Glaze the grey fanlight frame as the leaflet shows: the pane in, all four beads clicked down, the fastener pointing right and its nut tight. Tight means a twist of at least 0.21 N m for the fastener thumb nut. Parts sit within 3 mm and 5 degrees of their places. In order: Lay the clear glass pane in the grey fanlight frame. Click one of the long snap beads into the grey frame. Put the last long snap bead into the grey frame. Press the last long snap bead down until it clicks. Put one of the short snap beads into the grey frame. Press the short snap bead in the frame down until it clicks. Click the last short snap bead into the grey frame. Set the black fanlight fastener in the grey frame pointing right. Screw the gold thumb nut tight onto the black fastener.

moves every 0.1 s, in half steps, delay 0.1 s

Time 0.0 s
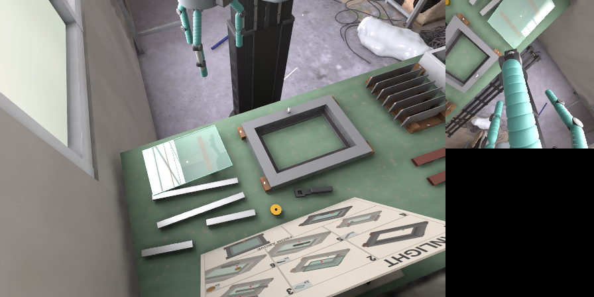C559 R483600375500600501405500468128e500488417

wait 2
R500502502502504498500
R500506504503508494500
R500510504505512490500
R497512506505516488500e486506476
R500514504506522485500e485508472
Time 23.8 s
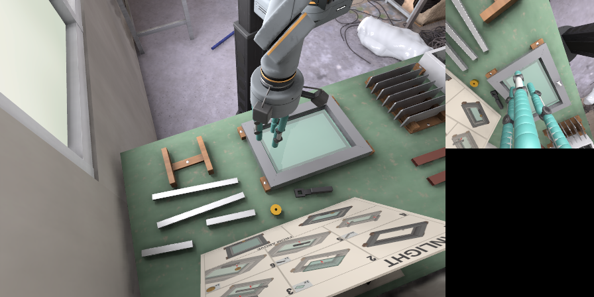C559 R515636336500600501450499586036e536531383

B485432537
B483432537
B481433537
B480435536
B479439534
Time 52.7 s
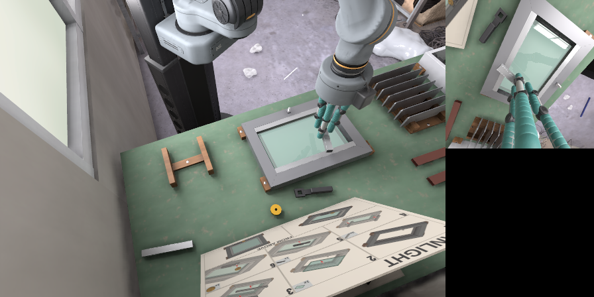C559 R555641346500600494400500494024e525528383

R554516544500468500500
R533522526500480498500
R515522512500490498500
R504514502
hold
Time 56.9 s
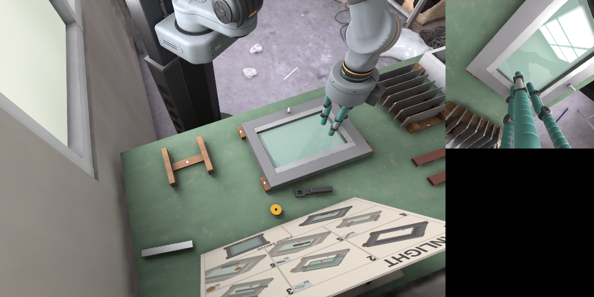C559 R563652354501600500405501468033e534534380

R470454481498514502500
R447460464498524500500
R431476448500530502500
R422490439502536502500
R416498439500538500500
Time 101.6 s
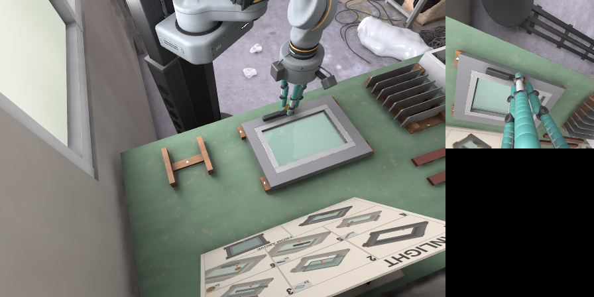C559 R536647371500600501523499597025e521525400

R500498496500616500500
R500498496500598502500
R500498496500566502500
R498496498498534500500
R498494498498512500500
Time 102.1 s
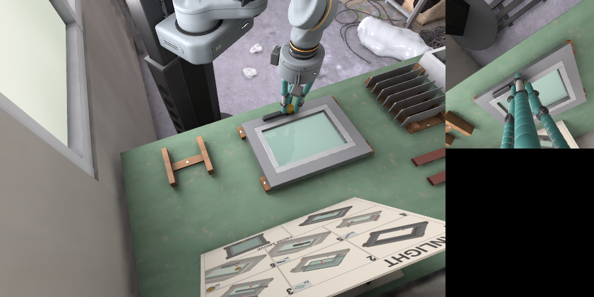C559 R536648370500600501588500547025e522526402

hold
hold
R500492498500500500510
hold
hold
R498500500
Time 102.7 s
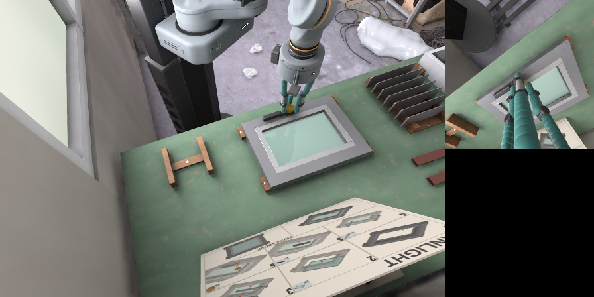C559 R536647370500600501590499543031e522526403

R500502500
hold
R500500502500484500500
R500500500500460500500
R500500500500432500500
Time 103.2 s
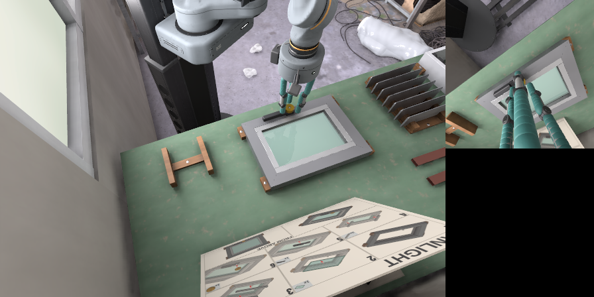C559 R535647370500600501588500548036e522526403

R500500500500404500500
R500500500500388500500
R500500500500386500500
R500500500500386500500
R500500500500386500500
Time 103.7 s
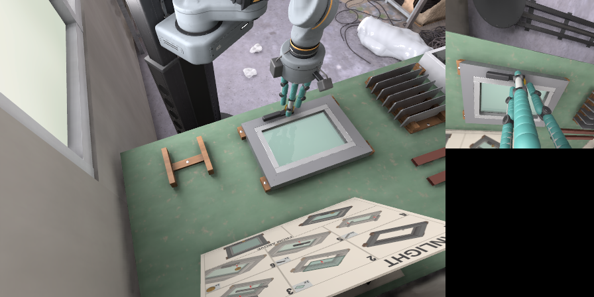C559 R536647370500600501518499598036e521525401

R500500500500386500500
R500500500500384500500
R500500500500386498500
R500500500502386498500
R500500500500384500500
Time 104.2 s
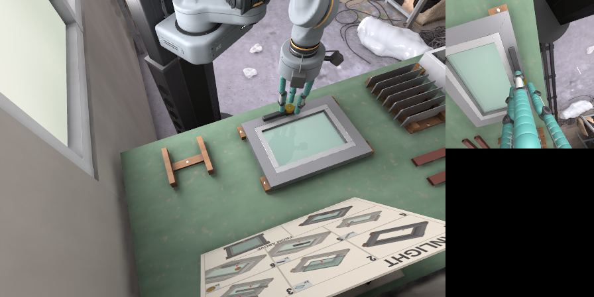C559 R536647370499600500421499561036e520523399

R500500500500384500500
R500500500500386500500
R500500500502386500500
R500500500502388500500
R500500500500388500500
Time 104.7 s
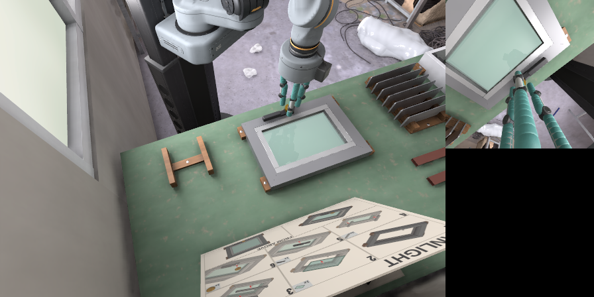C559 R536647370499600500410499456036e519523396

R500500500500386498500
R500500500502384500500
R498500500502386500500
R500500500500388500500
R500502502500386498500
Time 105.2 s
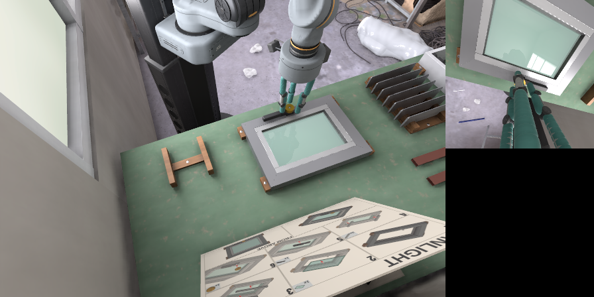C559 R535647370499600501498501400036e516522393

R500502502500384500500e497500492
R500504498500404500500
R502504500500434500500
R500502500500464500482
hold
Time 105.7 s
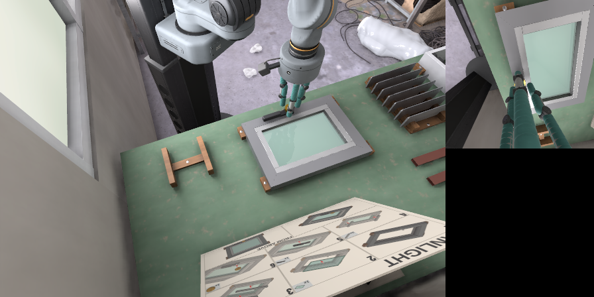C559 R536647370499600500578500438036e515522391

R500500500502498500500
hold
hold
hold
hold
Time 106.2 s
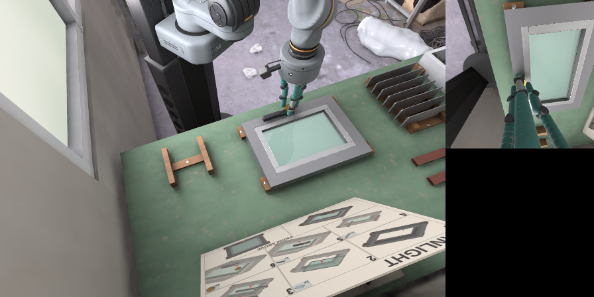C559 R535647370499600501582501443026e515522390

hold
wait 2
R500500500498526500500
R500500500498556500500
R502500498500582500500
R502500498500600498500
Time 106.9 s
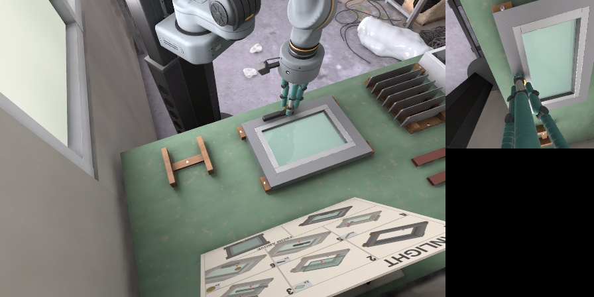C559 R535647370499600500568501427026e516522391

R502500498500608498500
R502500498500610500500
R502500498500612500500
R500500498500612500500
R500500498500610500500
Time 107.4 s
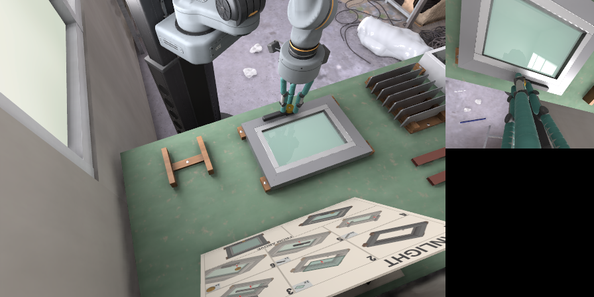C559 R535647370499600501475501403026e518522393

R500500498500610500500
R500500496500612500500
R500500496498610500500
R500500496498610500500
R500500496498610500500
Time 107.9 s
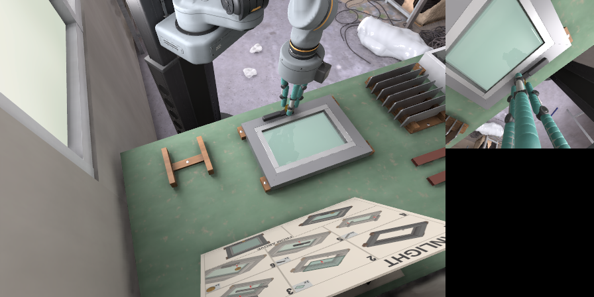C559 R535647370499600501403500474026e520523396

R500500496498610500500
R500500496500610500500
R500500496500610500500
R500500496498610500500
R498500496498612500500
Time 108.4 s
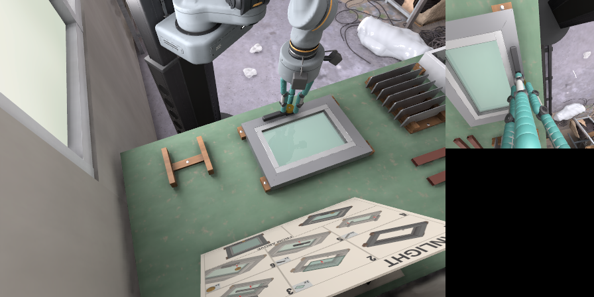C559 R536648370500600501430499571026e521524398

R498498496498606500500
R498498498500580502500
R498498498500554502500
R498498498498542500500
R498498498498540500500
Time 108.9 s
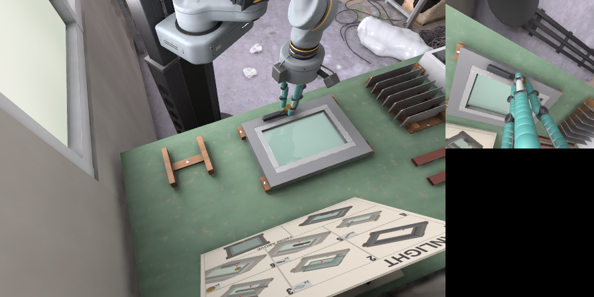C559 R536648370500600501506499600026e522525400

R498498498500540500500
R498498498500542500500
R498498498500542500500
R500498498500542502500
R500498498500544502500
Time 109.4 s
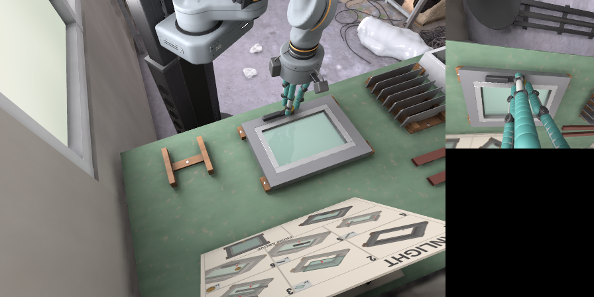C559 R536648370500600501541499591026e522525401

R500498498500542500500
R500498498498528498500
hold
hold
R502498498500512500500
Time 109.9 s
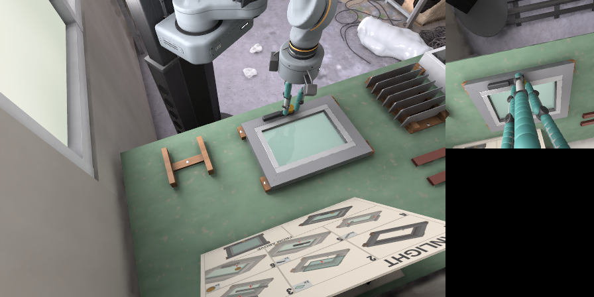C559 R535648370500600501564500577026e522525401

R502498498500522500500
R502498498500526500500
R502500498500526500500
R502500496498518500500
hold
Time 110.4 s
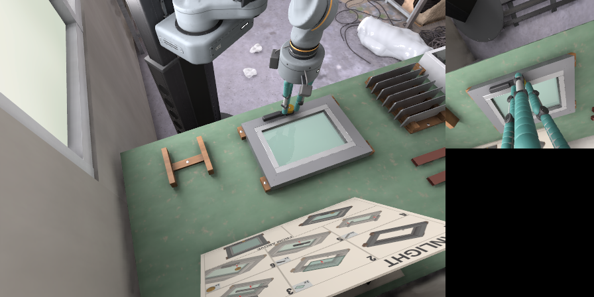C559 R535648371499600501575500566026e522526402

R500500496
hold
hold
R500496496500502498500
R500494496500502498512
hold
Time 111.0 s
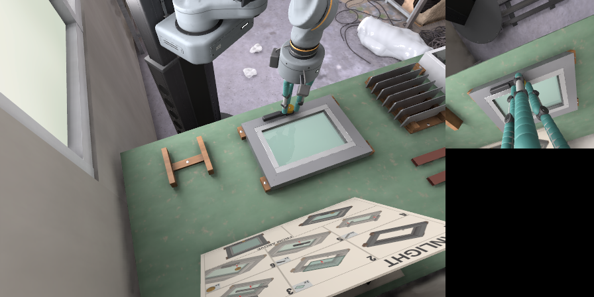C559 R535648371499600501577500563025e522526402

hold
hold
hold
hold
hold
R500490500500500500508
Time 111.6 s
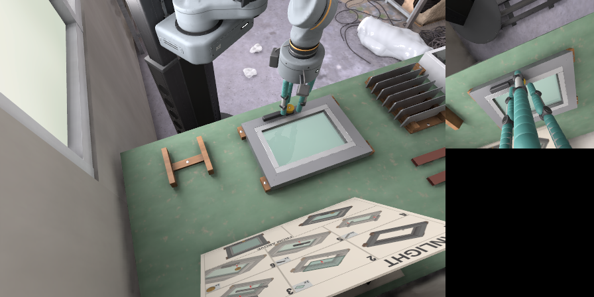C559 R535647370500600501578500563038e522525402

R500476500
R500452502
R500434502
R502426502
R502432502
